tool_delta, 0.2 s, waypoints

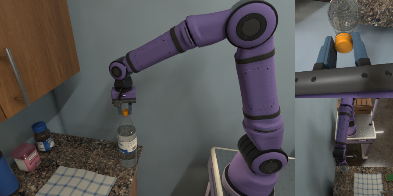R -94 413 622, 0 100 0, -100 0 -10, 31. Camera 1640, 0 49 87, 100 0 0

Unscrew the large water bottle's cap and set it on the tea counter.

R499500511501501443490
